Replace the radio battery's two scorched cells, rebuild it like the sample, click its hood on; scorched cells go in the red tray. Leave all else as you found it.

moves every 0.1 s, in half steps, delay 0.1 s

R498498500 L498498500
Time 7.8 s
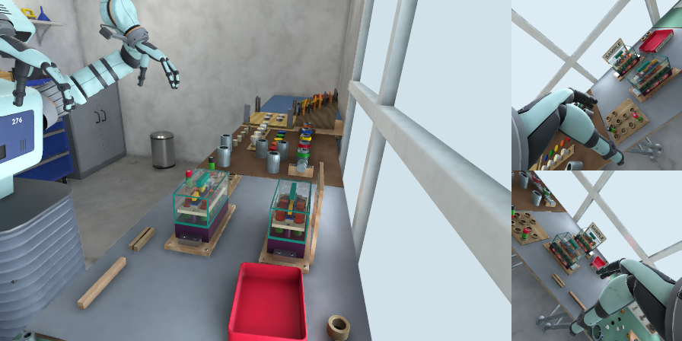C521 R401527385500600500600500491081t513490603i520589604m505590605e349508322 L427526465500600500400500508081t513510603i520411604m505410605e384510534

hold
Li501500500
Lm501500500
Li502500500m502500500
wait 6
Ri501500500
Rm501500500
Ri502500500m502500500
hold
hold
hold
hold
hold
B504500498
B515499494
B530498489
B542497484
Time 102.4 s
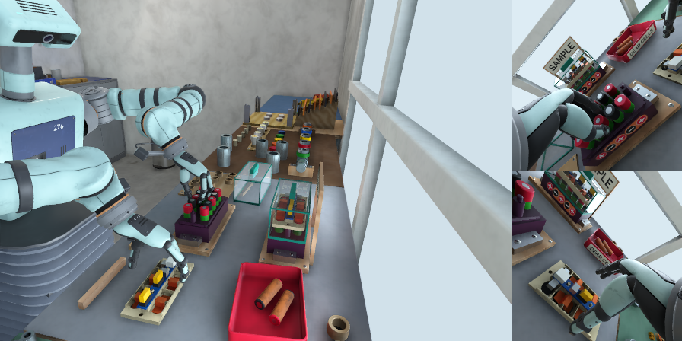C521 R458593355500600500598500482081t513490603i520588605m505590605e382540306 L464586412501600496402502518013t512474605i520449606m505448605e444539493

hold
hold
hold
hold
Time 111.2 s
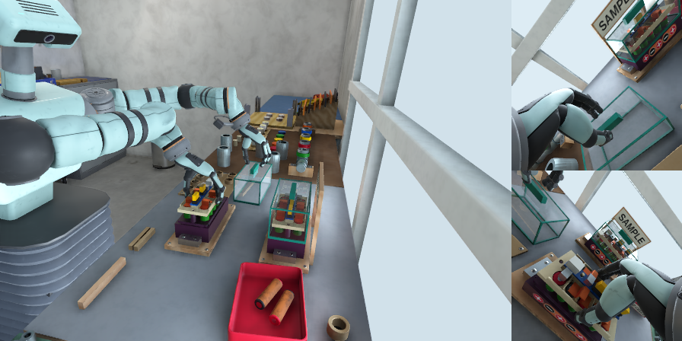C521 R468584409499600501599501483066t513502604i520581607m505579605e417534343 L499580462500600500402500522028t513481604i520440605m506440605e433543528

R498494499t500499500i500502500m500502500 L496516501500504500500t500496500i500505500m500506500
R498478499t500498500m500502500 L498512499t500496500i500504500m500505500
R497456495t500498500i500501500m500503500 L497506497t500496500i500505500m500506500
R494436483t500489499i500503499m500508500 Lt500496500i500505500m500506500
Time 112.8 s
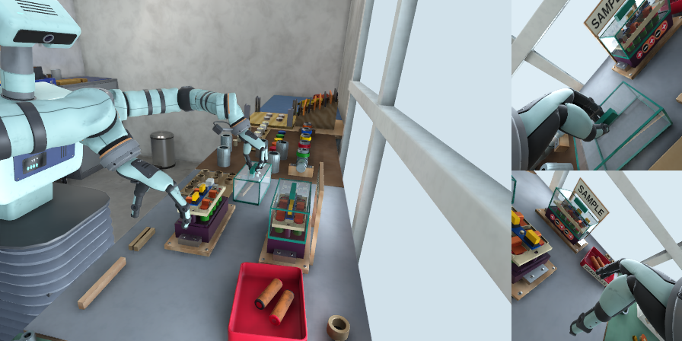C521 R457572364500600500598500482081t512490603i520588605m505590605e387530310 L499584462500600500403500525007t513471604i520452605m506452606e432545529

L496446501
L493428496
L491410488500498500500
L483404473500496500500
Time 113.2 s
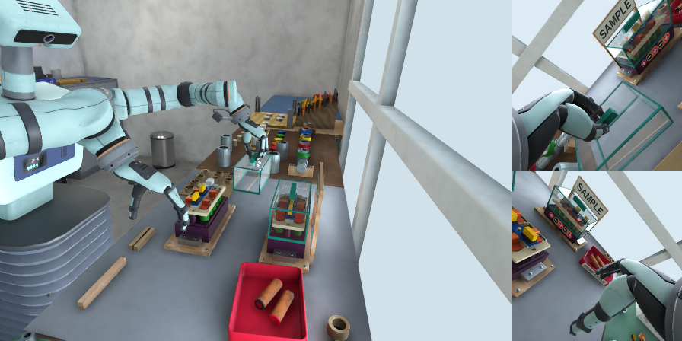C521 R457572363500600500598500482081t512490603i520588605m505590605e386530309 L498573461500600500403500525007t513471604i520452605m505452606e433540528

L474408459500494500500
L465420447500492500500
L458436434500492500500
L453456423
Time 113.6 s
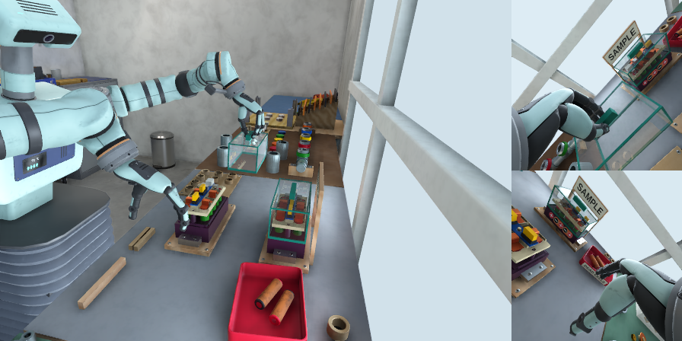C521 R457572363500600500598500482081t512490603i520588605m505590605e386530310 L492552451500600500402500519007t513471604i520452605m505452606e435527518

L450476417
L447488414
L445496414
L445498414
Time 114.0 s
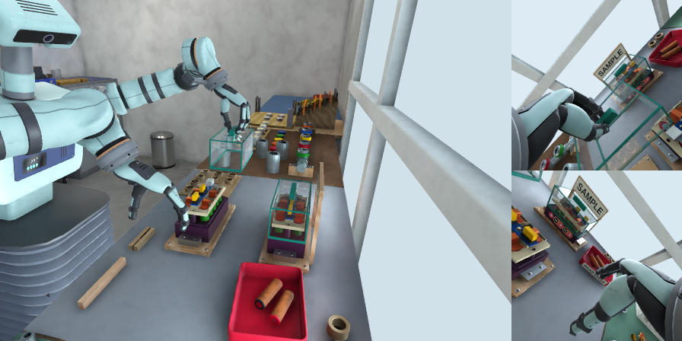C521 R457572363500600500598500482081t512490603i520588605m505590605e386530310 L483548435500600500402500518007t513471604i520452605m505452606e437523509

L447498416
L451500423
L458504434
L472516457
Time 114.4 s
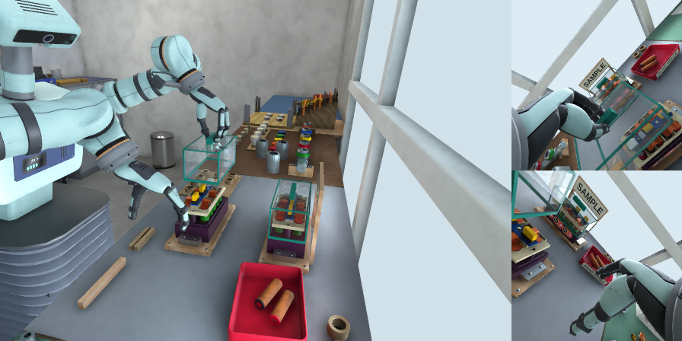C521 R457572363500600500598500482081t512490603i520588605m505590605e386530310 L472549416500600500402500518007t513471604i520452605m505452606e439518494

L485528481
L493534496
L496534501
L499524502
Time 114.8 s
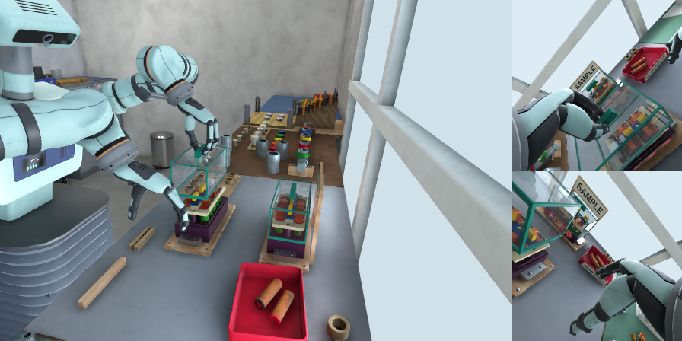C521 R457572363500600500598500482081t512490603i520588605m505590605e386530310 L468555410500600500402500518007t513471604i520452605m505452606e439519489

L499512502
L499504502
hold
hold
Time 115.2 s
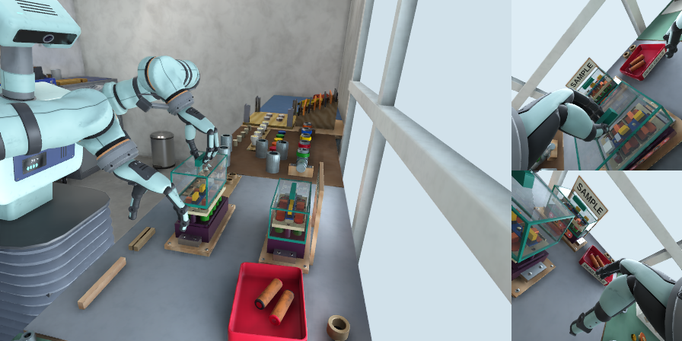C521 R457572363500600500598500482081t512490603i520588605m505590605e386530310 L468559410500600500402500518007t513471604i520452605m505452606e440521489

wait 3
R499496504 L497496505
L497496507
hold
hold
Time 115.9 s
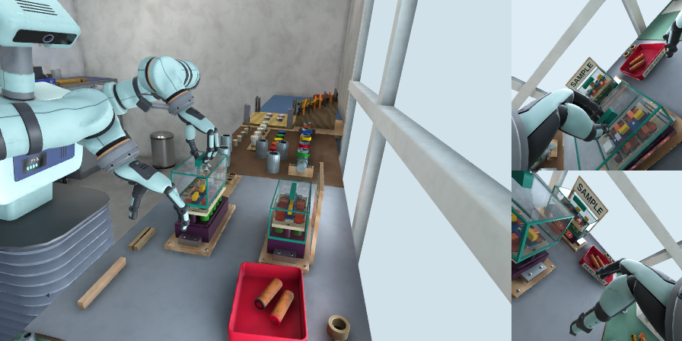C521 R457572363500600500598500482081t512490603i520588605m505590605e386530310 L468559410500600500402500518007t513471604i520452605m505452606e440521490

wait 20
Lt500485494i498507497
hold
hold
hold
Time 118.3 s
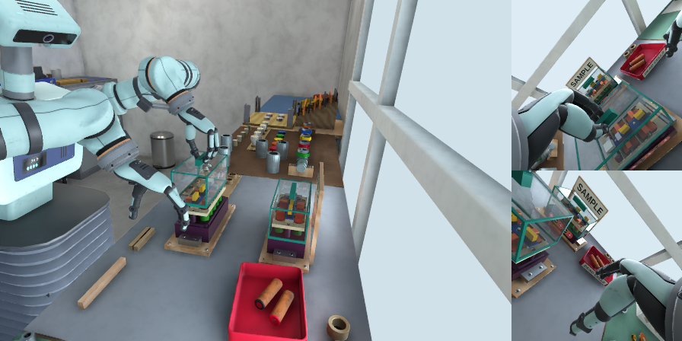C521 R457572364500600500598500482081t512490603i520588605m505590605e386530310 L468559410500600500402500518007t512471604i519452605m505452606e440521490

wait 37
Lt502485495i499507498m500509495
hold
hold
Lt501485495m498507497
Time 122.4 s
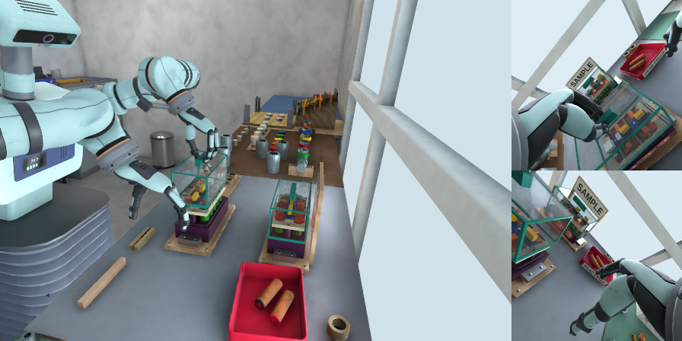C521 R457572363500600500598500482081t512490603i520588605m505590605e386530310 L468559410500600500402500518007t513472604i520452605m507453605e440521490

hold
hold
Lm500508496
hold
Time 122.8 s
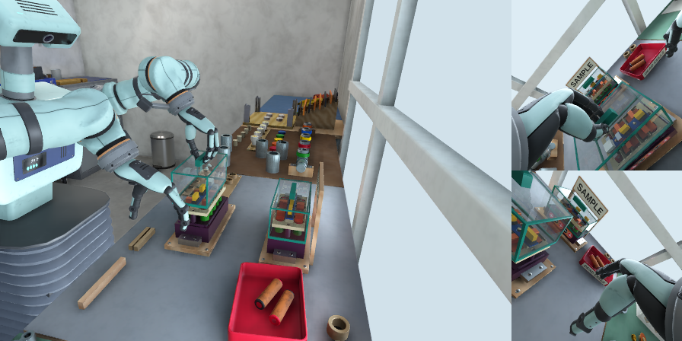C521 R457572363500600500598500482081t512490603i520588605m505590605e386530310 L468559410500600500402500518007t513472604i520452605m505453606e440521490

hold
hold
hold
hold
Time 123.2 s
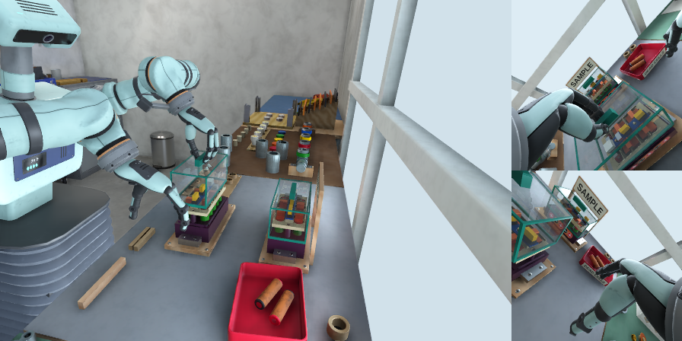C521 R457572364500600500598500482081t512490603i520588605m505590605e386530310 L468559410500600500402500518007t513472604i520452605m507453606e440521490

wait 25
Lt502484495
hold
hold
hold
hold
hold
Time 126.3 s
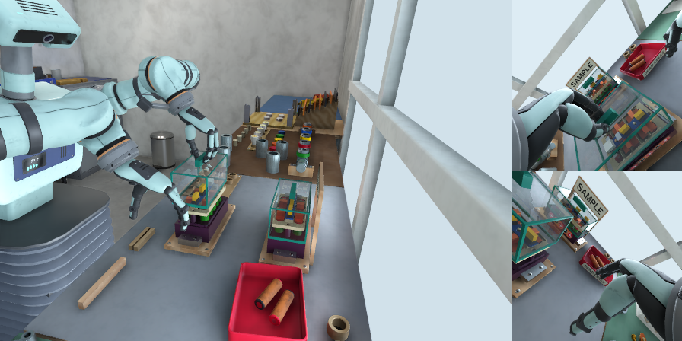C521 R457572364500600500598500482081t512490603i520588605m505590605e386530310 L468559410500600500402500518007t513472605i520452605m507453606e440521490

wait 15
L498500500503502495500
L498502500504504493500
L498508500503502495500e505516497
L499516502
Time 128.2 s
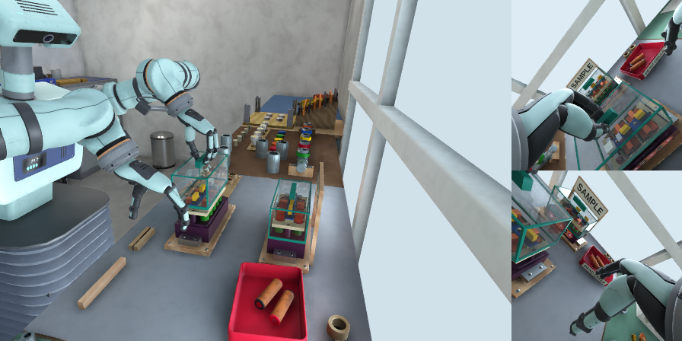C521 R457572363500600500598500482081t512490603i520588605m505590605e386530310 L469560410503600502402503520007t513472605i520452605m507453606e440521489

L499518502
L499518502
L499520502
L497522503
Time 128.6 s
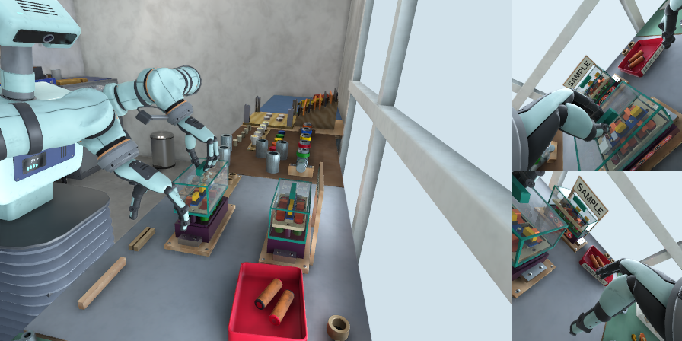C521 R457572364500600500598500482081t512490603i520588605m505590605e386530310 L469565410503600502402503520007t513472605i520452605m507453606e441525489

L497522503
L499520502
L498518500
L496516501
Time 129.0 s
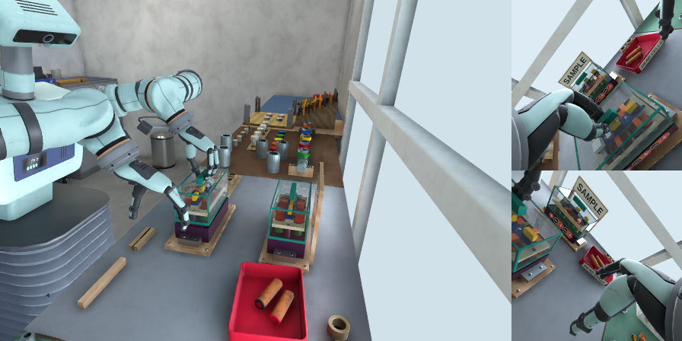C521 R457572364500600500598500482081t512490603i520588605m505590605e386530310 L469570410503600502402503520007t513472605i520452605m507453606e442528490

L499514502
L499520502
L499524502
L499528502
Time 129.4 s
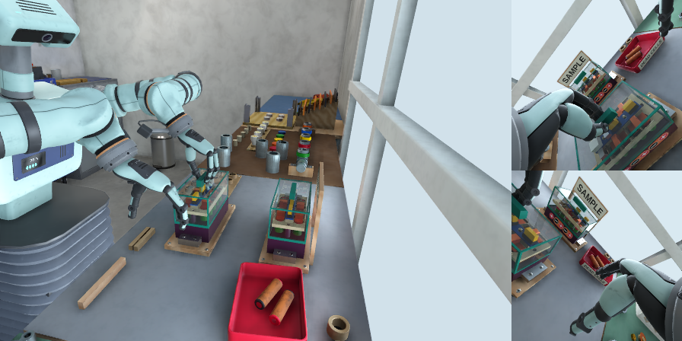C521 R457572364500600500598500482081t512490603i520588605m505590605e386529310 L469572410504600501402504520007t513470604i520451606m507451606e442529490

hold
hold
L500522500t501487495m498510496
L500514500
L499508502
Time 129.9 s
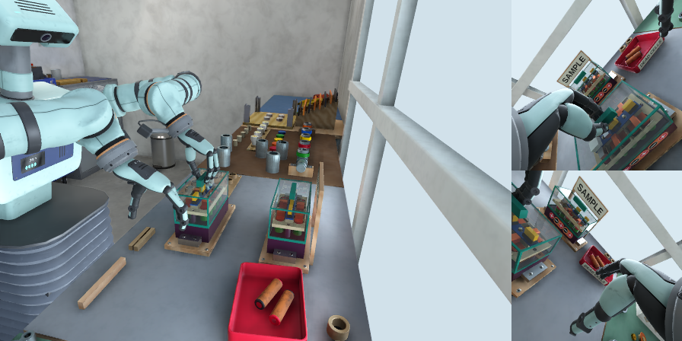C521 R457572364500600500598500482081t512490603i520588605m505590605e386530310 L469572410504600501402503520007t513470604i520451606m507451606e443529490

L499502502
L499498502
L497494503
hold
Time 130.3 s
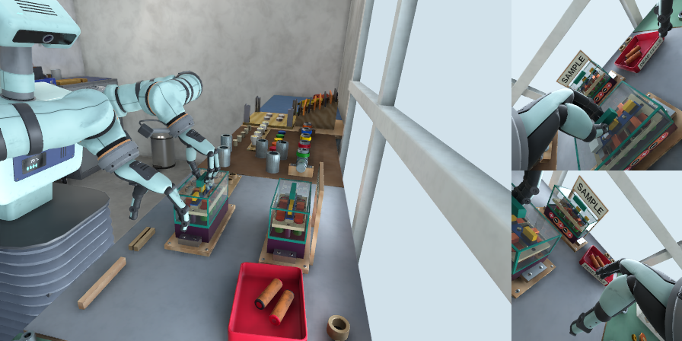C521 R457572363500600500598500482081t512490603i520588605m505590605e386530310 L469572410503600502402503520007t513471604i520452605m506452606e442529490

hold
R497496503
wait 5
Li499506497
Lt500493498i500503499m499504498
L497494503t500501500i500500501m500499500
Li500499500
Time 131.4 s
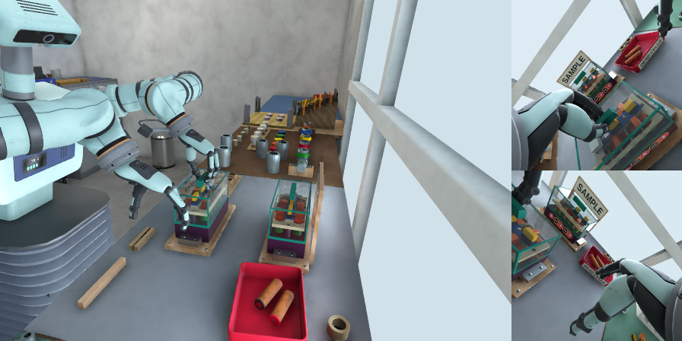C521 R457572364500600500598500482081t512490603i520588605m505590605e386529310 L469571410503600502402503520007t513471604i520451605m506452606e442528490

L498492500t500502500i499499500m500499500
L498478500t500502500i500498499m500498499
L497462507t500503500i500497500m500497500
L500458533t500509500i500491500m500490499
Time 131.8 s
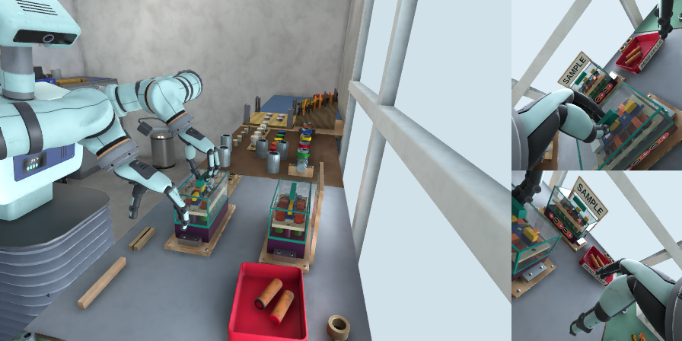C521 R457572364500600500598500482081t512490603i520588605m505590605e386529310 L469569410503600502402503520011t513473604i520449606m506450606e442527489

L502464561t500514500i500486500m500486500
L506480585499498502500t500518500i500483499m499482499
L506494597t500518500i500483500m499483500
L505500601t500511500i500488500
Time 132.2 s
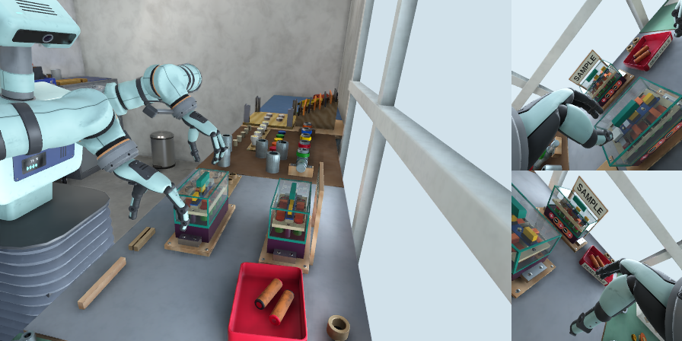C521 R457572364500600500598500482081t512490603i520588605m505590605e386530310 L470563422503600501402503519037t513486604i520436605m506436606e440524501

L505500601501500504500
L505498600499498504500
L505498593
L504498577
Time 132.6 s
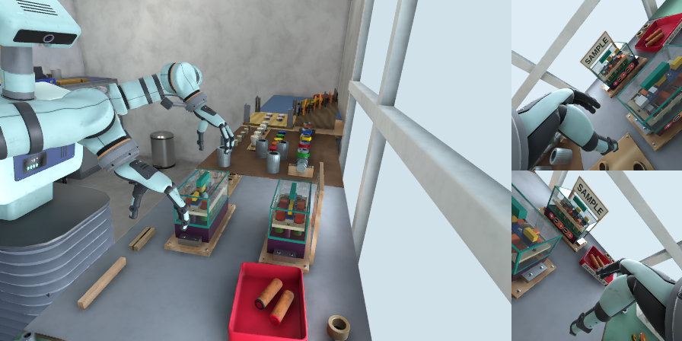C521 R457572364500600500598500482081t512490603i520588605m505590605e386530310 L471563443501600500402501519060t513497604i520425605m505425605e433526522

L503500557500500502500
L501498533
L500498516
L499498506
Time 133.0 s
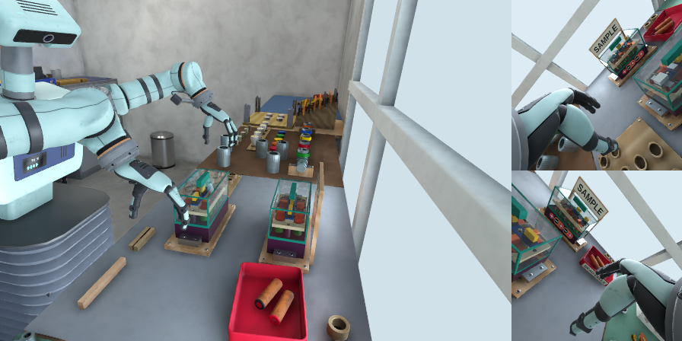C521 R457572364500600500598500482081t512490603i520588605m505590605e386530310 L472563456500600500402500519060t513497604i520425605m505425605e427528532

hold
hold
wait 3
L498496499
hold
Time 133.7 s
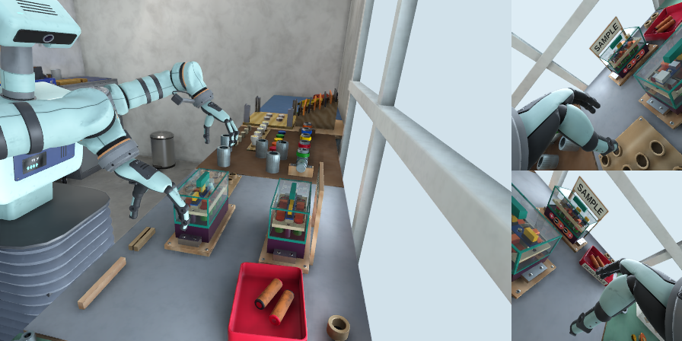C521 R457572364500600500598500482081t512490603i520588605m505590605e386530310 L472564457500600500402500518060t513497604i520425605m505425605e426528533

hold
L496498501
hold
hold
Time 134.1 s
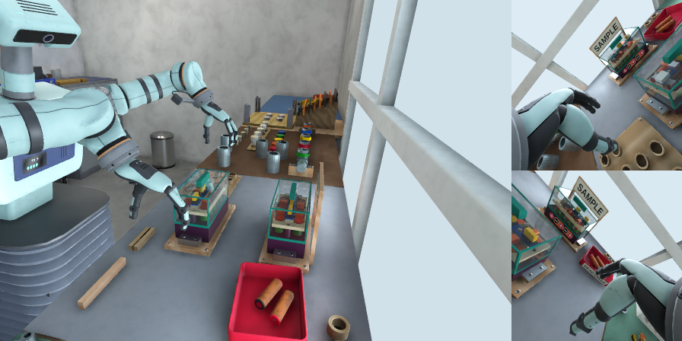C521 R457572364500600500598500482081t512490603i520588605m505590605e386530310 L472564457500600500402500519060t513497604i520425605m505425605e426528533

hold
hold
hold
hold
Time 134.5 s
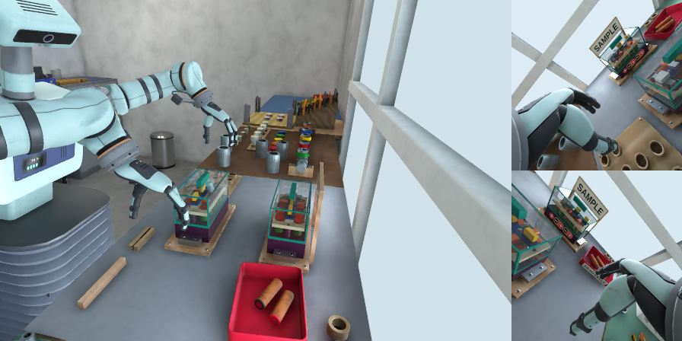C521 R457572364500600500598500482081t512490603i520588605m505590605e386530310 L472564457500600500402500518060t513497604i520425605m505425605e426528533

hold
hold
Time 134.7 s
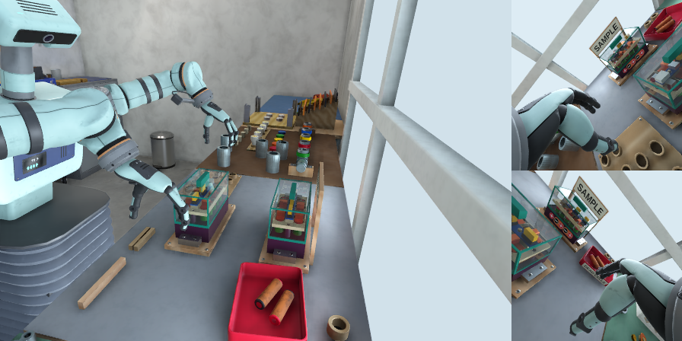C521 R457572364500600500598500482081t512490603i520588605m505590605e386530310 L472564457500600500402500518060t513497604i520425605m505425605e426528533

hold
hold
hold
hold
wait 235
done
